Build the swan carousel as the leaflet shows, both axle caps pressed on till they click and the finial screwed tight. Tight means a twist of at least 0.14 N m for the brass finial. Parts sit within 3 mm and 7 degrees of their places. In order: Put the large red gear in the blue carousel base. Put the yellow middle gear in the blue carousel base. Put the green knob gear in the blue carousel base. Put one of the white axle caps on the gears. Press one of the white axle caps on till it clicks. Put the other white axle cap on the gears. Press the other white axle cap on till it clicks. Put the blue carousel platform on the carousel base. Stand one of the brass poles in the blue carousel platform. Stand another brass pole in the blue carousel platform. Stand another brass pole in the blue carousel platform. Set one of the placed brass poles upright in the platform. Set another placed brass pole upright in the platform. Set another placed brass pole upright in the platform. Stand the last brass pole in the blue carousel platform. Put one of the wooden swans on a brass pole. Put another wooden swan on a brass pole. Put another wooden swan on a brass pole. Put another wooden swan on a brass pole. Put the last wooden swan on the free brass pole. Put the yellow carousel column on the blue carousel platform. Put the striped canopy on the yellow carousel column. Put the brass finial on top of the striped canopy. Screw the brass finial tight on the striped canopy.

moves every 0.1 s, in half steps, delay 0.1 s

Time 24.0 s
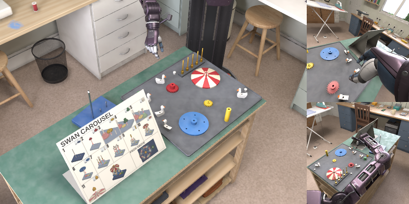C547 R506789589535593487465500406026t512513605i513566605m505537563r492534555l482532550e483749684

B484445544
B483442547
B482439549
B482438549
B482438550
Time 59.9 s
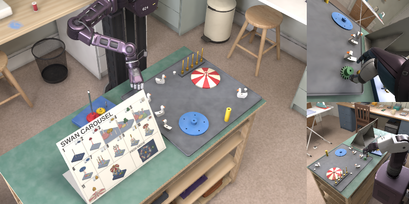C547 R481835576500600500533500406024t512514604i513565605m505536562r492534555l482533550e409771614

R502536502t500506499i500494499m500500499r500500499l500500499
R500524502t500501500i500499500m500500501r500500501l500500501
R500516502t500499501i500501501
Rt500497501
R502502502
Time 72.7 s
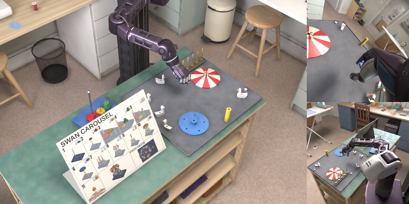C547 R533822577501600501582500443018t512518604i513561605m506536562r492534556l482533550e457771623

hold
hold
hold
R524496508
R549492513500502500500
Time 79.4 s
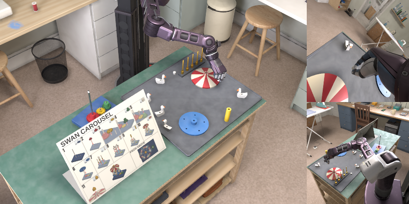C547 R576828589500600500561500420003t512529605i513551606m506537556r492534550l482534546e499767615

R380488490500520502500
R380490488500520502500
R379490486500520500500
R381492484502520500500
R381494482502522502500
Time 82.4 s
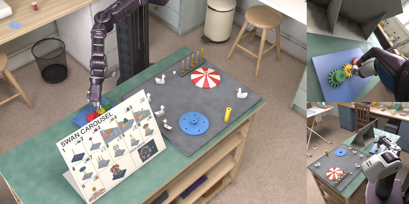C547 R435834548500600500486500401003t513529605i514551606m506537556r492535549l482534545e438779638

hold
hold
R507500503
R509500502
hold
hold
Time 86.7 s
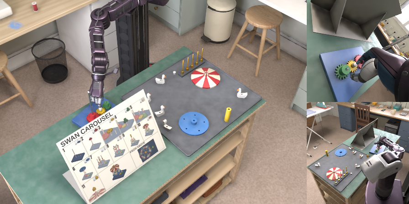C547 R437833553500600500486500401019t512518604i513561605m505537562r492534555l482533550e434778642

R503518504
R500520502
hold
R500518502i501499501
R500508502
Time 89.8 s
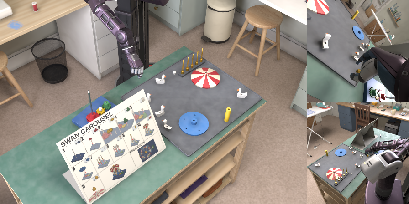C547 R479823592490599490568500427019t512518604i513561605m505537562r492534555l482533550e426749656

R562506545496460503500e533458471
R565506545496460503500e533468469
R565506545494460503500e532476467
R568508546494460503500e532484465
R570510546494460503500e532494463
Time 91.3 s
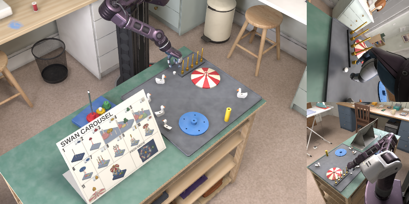C547 R527835620501597474600500503019t512518604i513561605m505537562r492534555l482533550e448755629

hold
hold
hold
R498500500
hold
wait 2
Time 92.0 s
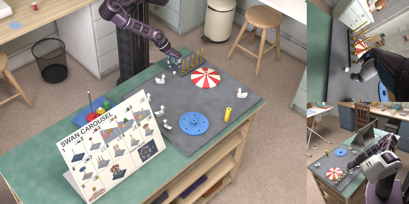C547 R526836620501597474600500503019t512518604i513561605m505537562r492534555l482533550e448755629

R500522502t500504501i500496500
R500542502t501504500i501495499
R500546502t500503500i500497500
R500536502t500504499i500496499
R500524502t500499500i499502500
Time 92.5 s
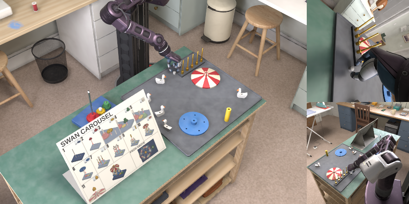C547 R526843620501597474600500503013t513521604i513558605m505537562r492534555l482533550e449759628

R502516502t500504499i500497499r500500499l500500499
R502508502t500498500i500502500r500500501l500500501
Rt500503500i500497500r500500499l500500499
R500500502t500503500i500496500m500500497r500500498l500500498
hold
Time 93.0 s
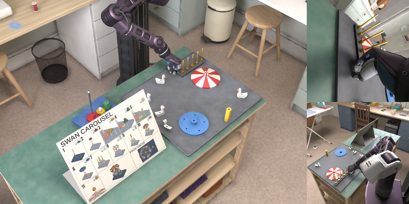C547 R526846620501597474600500503011t513523604i513556605m505537562r492534555l482533550e451761627

Rt500497501i500502501m500500501r500500501l500500501
Rt500502501i500498501
Rt500503501i500497501
Rt500505500i500495500
Rt500506500i501493500
Rt500502499i500495499
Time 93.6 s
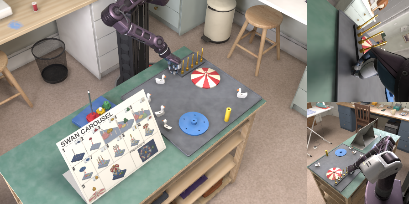C547 R526845620501597474600500503005t513527605i513553606m505537562r492534555l482533550e450761627

Rt501506498i501493498m500500499r500500499
Rt501507498i501492497m500500497r500500498l500500498
Rt501509498r500500497l501500498
R500498502i501492498m500500497
R502492502m500500497r500500498l501500498
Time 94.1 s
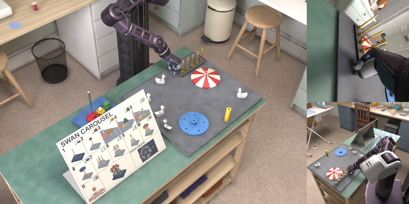C547 R526845620501597474600500503004t513528605i513551606m505537560r492534554l482533548e450761627

R502480502
R502466502t500506498i501494498r500501498
R500466502l500501499
hold
hold
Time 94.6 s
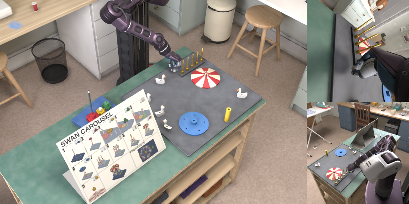C547 R526840620501597474600500503004t513528605i513551606m505537557r492534551l483533546e449758628

hold
hold
hold
R495486487500502500500
R490472469500506500500
R479460453500514500500
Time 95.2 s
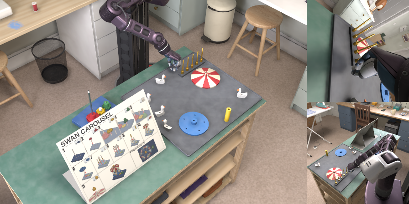C547 R525838618501597474600500502004t513528605i513551606m505537557r492535551l482534546e449756629

R469454445500522500500
R452452438498530500500
R437454435498538500500
R427464439500542500500e467464541
R422474444500542500500
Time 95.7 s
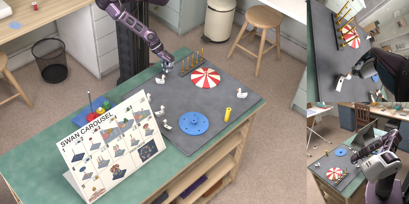C547 R514827603495597475598500478004t513528605i513551606m505537557r492535551l482534546e445745635

R421482448500542500500
R424486453498542500500
R426488455498542500500
R429492457500542502500
R428494455500542502500
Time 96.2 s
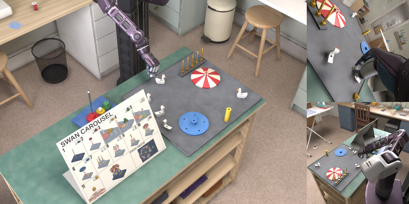C547 R494823591487597478584499445004t513528605i513551606m505537557r492535551l482534546e438741644

R430494454500542500500
R430494454498540500500
R428496455498542502500
R428498453500542502500
R426498451500542500500e499508496
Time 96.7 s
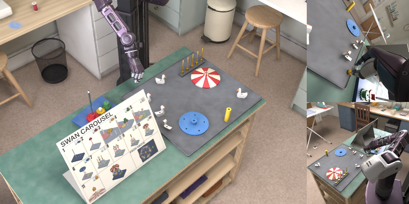C547 R476822579479597484559500419004t513528605i513551606m505537557r492535551l482534546e435741647

R423498448498542500500e502514489
R420500444498542500500e507514484
R415504439500540502500e516514475
R413508437500538502500
R419514438498534502500t501507498i501493498
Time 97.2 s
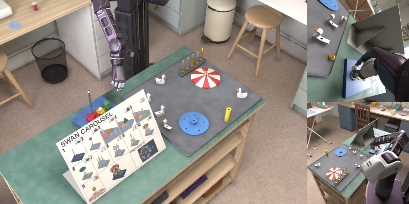C547 R455823565476597493527500404004t513528605i513551606m505537557r492535551l482534546e437743644

R431522446498526502500t501508498
R457528465498514502500m500500499
R479532484r499501499l500500499
R497522496
R502508500t501506498i501494498
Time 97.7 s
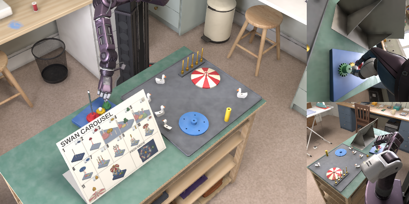C547 R442829556474597497512500401003t513528605i513551606m505537556r492535550l482534545e442749636

hold
R502498502r500499501l500500501
Rm500500501
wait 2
R505498503
hold
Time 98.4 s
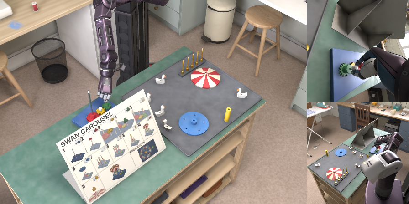C547 R442830555474597496512500401004t513528604i513551606m505537557r491534551l482534546e442750636

hold
hold
R503504504
R503510506
R505512503
R505512503
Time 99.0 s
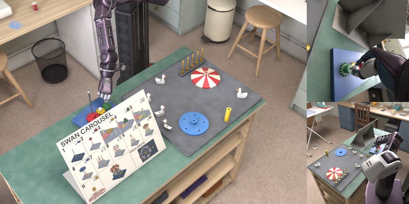C547 R442831556474596496512500401004t513528604i513551606m505537557r491534551l482534546e442750635

hold
hold
hold
R502502502
R502506502
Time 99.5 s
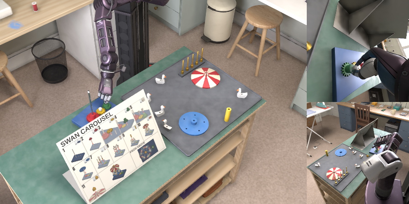C547 R442832556474596496512500401004t513528604i513551606m505537557r491534551l482534546e442751635

hold
hold
hold
R503498504t500503499i500497499
R502496502t501500500i500499500
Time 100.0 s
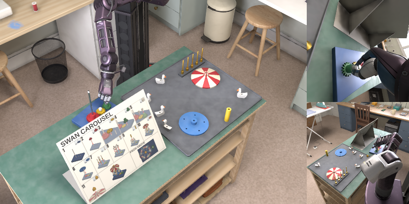C547 R442833556474596496512500401003t513528604i513551606m505537557r491534551l482534546e443751635

Rt500498500i500502500
Rt500496500i500504500
Rt500490500i500510499m500500501r500500501l500500501
Rt500492500m500499503r500500502
Ri500505500m500499503r500500503l500500501
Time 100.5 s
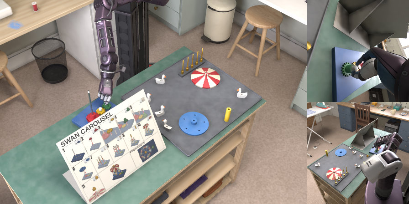C547 R442833556474596496512500401014t513521604i513558605m505537558r491534551l482534546e443751635

Rm500499503r500500502l500500501
Rm500500502r500500502l500500501
R503492504l500500501
R503482504m500501501l501500501
R503474507r500500501l501500501
R503476514
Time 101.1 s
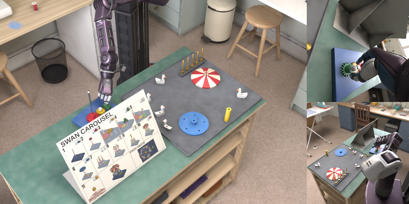C547 R442831556474597496512500401018t513518604i513561606m505536562r491534554l481534548e442750635

R502484520l500500501
R499494527
R499498527500500498500
hold
hold
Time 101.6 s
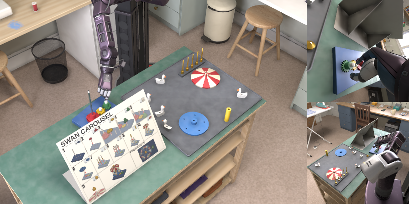C547 R442828560474597496512499401018t513518604i513561606m505537562r491534555l482534549e439747639

hold
R504508501
R504514501
R504518501
R504518501
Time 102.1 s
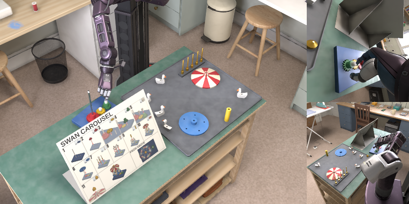C547 R442830561475597496512499401018t513518604i513561606m505537562r491534555l482534549e439747639

R502520502500500502500i500499500
R500522502
hold
hold
R500510502e500506498
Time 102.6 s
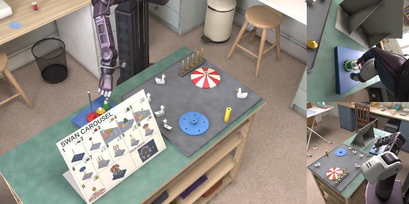C547 R442830561475597494512497401018t513518604i512561605m505537562r491534555l482534549e439749639

R500500502
R500490502i501499501
R501482504
R503482506
hold
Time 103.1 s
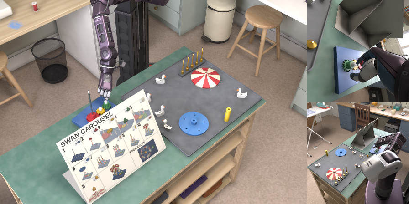C547 R442829560474597496512499401018t513518604i513561606m505537562r491534555l482534549e439748640

hold
Ri500500499
hold
R502504500
R502514500
R502522500
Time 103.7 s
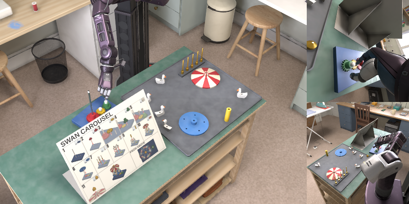C547 R442828561474597496512499401018t513518604i513560605m505537562r491534555l482534549e439747640

R502524500
R502522502
R500528502i500501501
R500530502
R500530502
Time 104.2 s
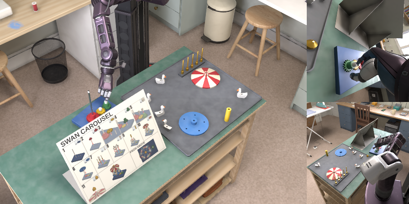C547 R442831560475597494512497401018t513518604i512560604m505537562r491534555l482534549e439750639

R500522502i501502502
R500510500
R500498500i501502502
R500488502
R503484504
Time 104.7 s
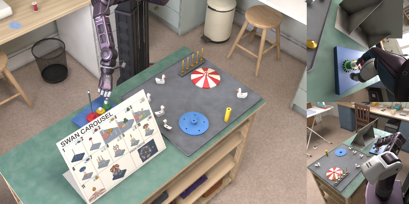C547 R442830560475597495512498401017t513518604i513559605m505537562r491534555l482534549e439749639

hold
Ri500499499
hold
hold
hold
R502498502
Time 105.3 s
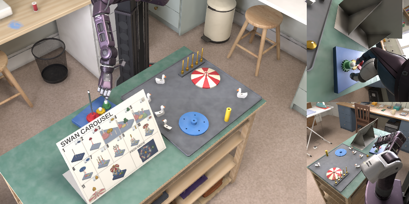C547 R442828561474597496512499401018t513518604i513560605m505537562r491534555l482534549e439747639

R504488501t500495500i500505500
R506472501
R528466495500502498500
R564474486501504494500e512502488
R595486476502506489500e519518474
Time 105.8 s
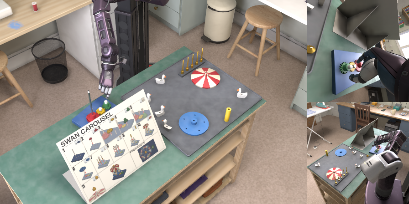C547 R445823560475597496511499401025t513514604i513565605m505537562r491534555l482534549e440744640

R607494472501508484500i499500500
R609498471500510480500
R609502473502512477500
R609502473502514477500
R609504473499514476500
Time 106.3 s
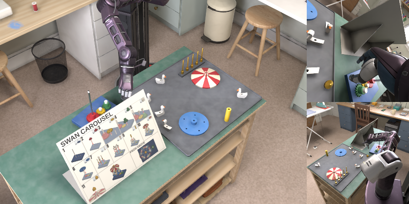C547 R472823553490600499503500400026t513513604i512565605m505537562r491534555l482534549e446749632

R607506474499516474500
R605506474497514474500
R607506474497514474500
R609508473497514472500
R609508473497516474500
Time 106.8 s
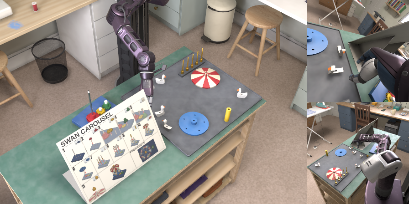C547 R499824546513599499490500401026t513513604i512565605m505537562r491534555l482534549e457759623

R607510474495514474500
R605512474494514477500
R607512474494512479500
R607514475495510483500
R601518477495508487500
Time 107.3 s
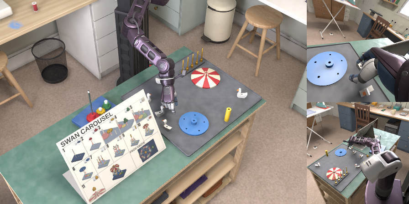C547 R526827538532595493478501402026t513513604i512565605m505537562r491534555l482534549e473771617

R586524480
R561530486497502496500e575528498
R533526494
R512512498
R500502502
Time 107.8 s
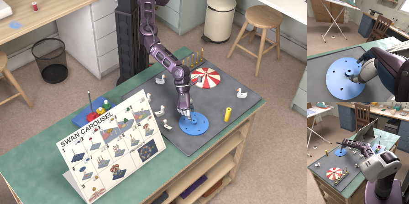C547 R542833534536593491475500403026t513513604i512565605m505537562r491534555l482534549e492780615

hold
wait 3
R498498502
R496498503
hold
hold
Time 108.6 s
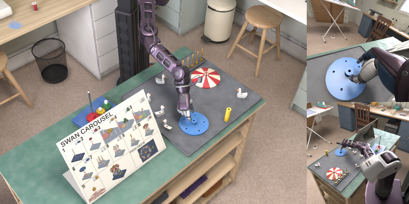C547 R542833534536593491475500403026t513513604i512565605m505537562r491534555l482534549e492780615

hold
R509516502t500503500i501497500l501499501
R514536499t500506499i501494499m500500498r500500498l501500499
R518542499t500502500i500498500m500499500r500499500l500499500
R514534499t500506499i500495499m500500499r500500499l500500499
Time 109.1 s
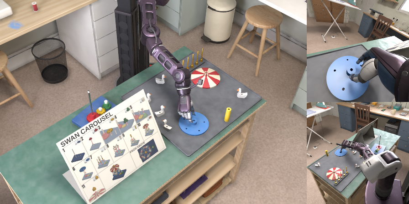C547 R544838534536593491475500403020t513517604i513562605m505537561r492534554l482533549e495782616

R508522500t500501500i500499500m500500501r500500501l500500501
R504512501t500499500i500501500m500500501
R503506504t500497501
hold
hold
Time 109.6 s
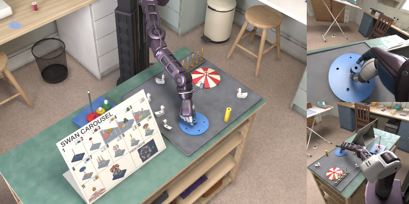C547 R545843533536593491475500403020t513516604i513562605m505536562r492534555l482533550e501786617

hold
Rt500506500i500496501
hold
Rt500506500i500496500
Rt500505500i500494500
Rt500502500i500493500
Rt500502499i500497499
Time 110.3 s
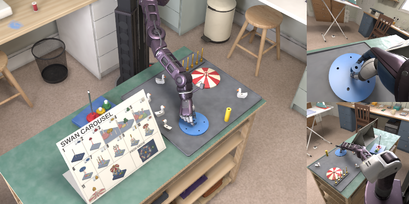C547 R546843533536593491475500403013t513521605i513559606m505536562r492534555l482533550e501786617

Rt500507498i501493498m500500499r500500499l500500499
Rt501512497i501490497m500500497r500500497l500500498
R499494504l501500498
R499488504t501512497i501489497m500500497l501500498
R498476502m500500497r500500498l501501498
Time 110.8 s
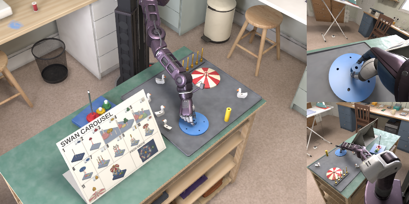C547 R546843533536593491475500403012t513522604i512557605m505536560r492534553l482533548e501786617

R498464502r500500498
R499464504m500500497r500500498l500500498
R499476504
Rm500500497r500500498l500500498
hold
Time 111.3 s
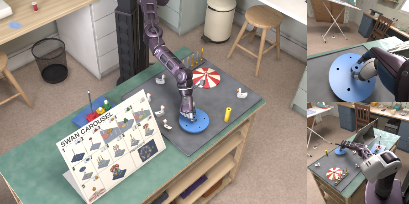C547 R545836533536593491475500403011t513523604i512557605m505537556r492534551l482534546e498783616

hold
R486482511m500501499r500501498l500501499
R467462519500502500500
R438442526500506500500
R420430531500508500500
